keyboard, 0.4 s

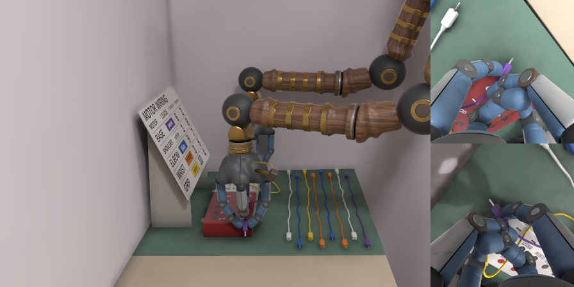R 98 551 1816, 0 100 1, -12 1 -99, 0, tips 0 17 152, 14 -1 179, 0 -24 112, -13 -1 179. L 41 552 1341, 0 100 0, -13 0 -99, 0, tips 0 -17 151, 13 0 178, 0 24 112, -14 0 179. Base. Camera 600, -2 25 97, 100 6 0

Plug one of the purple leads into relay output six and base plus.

R> f8 w3 L> f8 s4
